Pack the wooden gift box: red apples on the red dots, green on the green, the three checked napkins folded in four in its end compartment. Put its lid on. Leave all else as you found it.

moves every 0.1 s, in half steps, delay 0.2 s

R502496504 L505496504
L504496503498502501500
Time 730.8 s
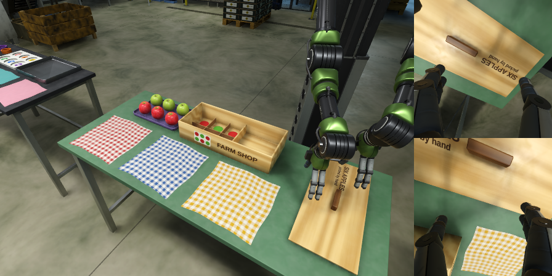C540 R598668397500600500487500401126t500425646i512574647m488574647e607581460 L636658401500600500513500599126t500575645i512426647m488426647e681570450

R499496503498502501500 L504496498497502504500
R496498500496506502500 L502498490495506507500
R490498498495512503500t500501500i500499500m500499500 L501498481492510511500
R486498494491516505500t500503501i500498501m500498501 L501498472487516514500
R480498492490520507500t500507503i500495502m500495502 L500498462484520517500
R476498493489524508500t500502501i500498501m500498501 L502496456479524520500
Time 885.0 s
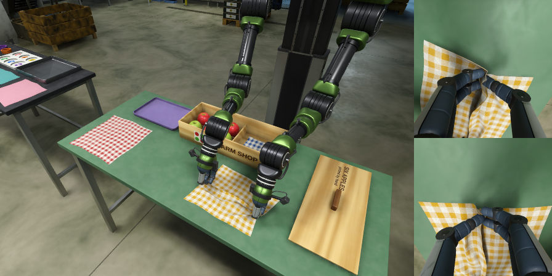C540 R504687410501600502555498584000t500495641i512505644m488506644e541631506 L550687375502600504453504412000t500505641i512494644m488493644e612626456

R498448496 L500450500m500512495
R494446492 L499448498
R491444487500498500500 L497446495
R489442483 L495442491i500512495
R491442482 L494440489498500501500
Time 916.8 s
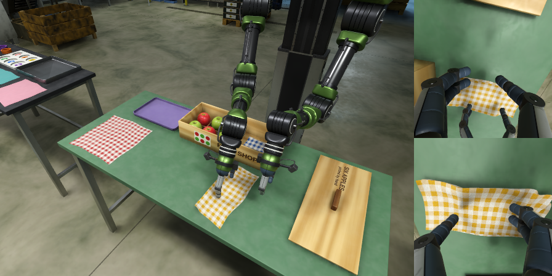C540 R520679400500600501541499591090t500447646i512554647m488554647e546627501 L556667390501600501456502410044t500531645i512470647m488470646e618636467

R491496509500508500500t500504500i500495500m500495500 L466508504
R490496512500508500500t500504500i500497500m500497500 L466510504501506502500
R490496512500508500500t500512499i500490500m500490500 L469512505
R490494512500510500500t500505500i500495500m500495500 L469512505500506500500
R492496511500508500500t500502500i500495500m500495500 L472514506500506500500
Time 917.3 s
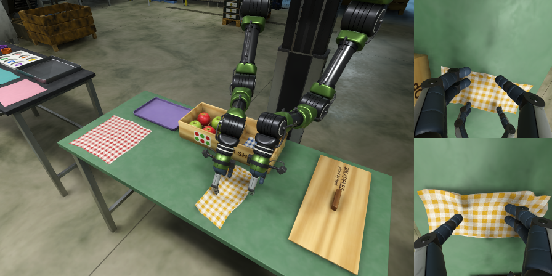C540 R518679403501600502547498588074t500455646i512546647m488546647e545628502 L547670390501600502452502412044t500531645i512470647m488470646e614633466

R492496511500508500500t500506500i500495500m500495500 L473516505500506500500
R492498511500508500500t500515497i500489499m500489499 L475516504500506500500
R492498511500508500500t500504500i500495500m500495500 L475516504500506500500
R493502508500508500500t500502500i500498500m500498500 L475518504500506500500
R495506507t500498501i500497500m500497500 L475518504
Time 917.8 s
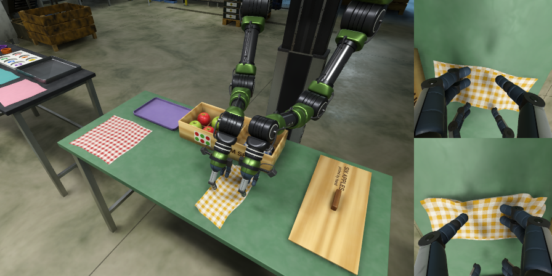C540 R516678405501600501553498585051t500467645i512536646m488536646e545629503 L541673391501600502448503415044t500531645i512470647m488470646e610631465

R498508505t500504500i500497500m500497500 L478518505498504501500
R500510504t500500501 L480520504498506501500
R501510502t500504500i500497500m500497500 L487522505
R501510502t500498500i500499500m500499500 L492520502
R501508502 L496518502
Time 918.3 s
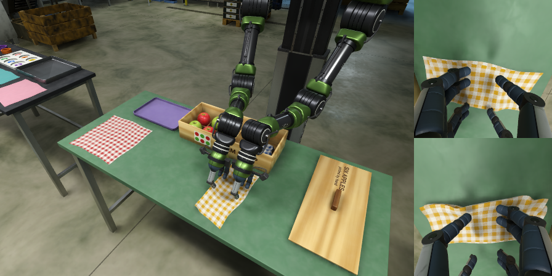C540 R515680406501600501556498583043t500471645i512531646m488531646e545630504 L535678392501600502445502417044t500531645i512470647m488470646e607629464

R501506502 L498514501
L501510502
hold
hold
hold
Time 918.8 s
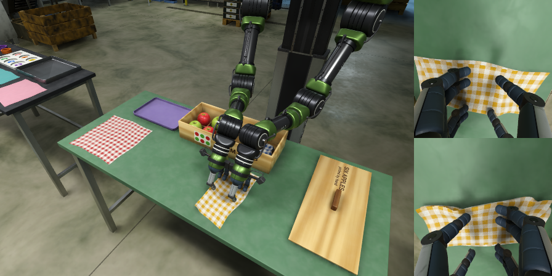C540 R515682406501600501556498583044t500469645i512530646m488530646e545630504 L534682392501600502444502417044t500531645i512470647m488470646e607628464

R501504502 L501502502
R499508503 L499508503
R499514503 L497514504
R497516504 L498516505
R497516504 L500516504
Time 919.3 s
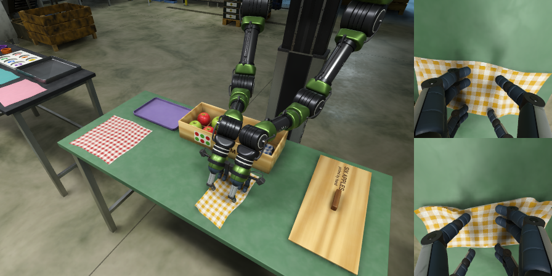C540 R514683406501600502556498583044t500469645i512530646m488530646e545630504 L534683392501600502444502417044t500531645i512470647m488470646e607628464

R499514503 L499514503
R502512504 L501512502
R501512502 L501510502
R501510502 L501510502
R501510502 L501508502
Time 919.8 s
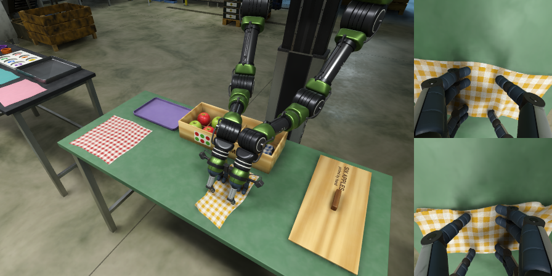C540 R514687406501600502556498583044t500469645i512530646m488530646e545630504 L533687392501600502444502417044t500531645i512470647m488470646e607628464

L502508504
hold
Rt500506499i500495499m500495499 Lt500494499i500505499m500505499
Rt500513497i500489498m500489498 Lt500486497i500511498m500511498
Rt500521494i500483496m500483496 Lt500478493i500517496m500517496
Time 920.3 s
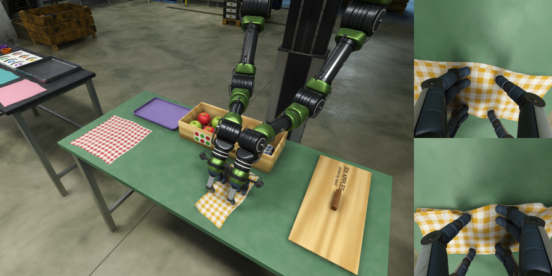C540 R514687406501600501556499583043t500470645i512530646m488530646e545630504 L533687392501600501444501417044t500531645i512470646m488470646e607628464

Rt500521492i500483495m500483495 Lt500478492i500518495m500517495
R502504504502500499500t500515495i500486497m500486497 L501502502502500499500t500485495i500514497m500513497
Rt500505500i500494500m500494500 Lt500497501i500505500m500505500
Rt500499503i500499502m500499502 Lt500503504i500500502m500501502
Rt500498503m500501502 Lt500504504i500499502m500499502
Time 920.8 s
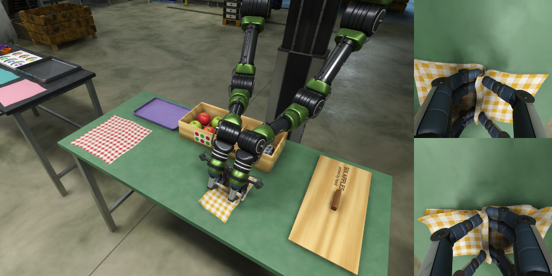C540 R514688406501600501556498583003t500492638i512513642m488512642e545630504 L533688392501600502444502417001t500507638i512489642m488489642e606628464

Rt500496503i500501502m500503502 L503500501502500499500t500505503i500497502m500497502
R499502503502500499500t500492503i500505502m500506502 Lt500508503i500493502m500494502
Rt500490504i500508503m500509503 Lt500510503i500491502m500492502
Rt500490503i500508502m500508502 Lt500510503i500492502m500492502
Rt500491503i500507502m500507502 Lt500509503i500493502m500494502
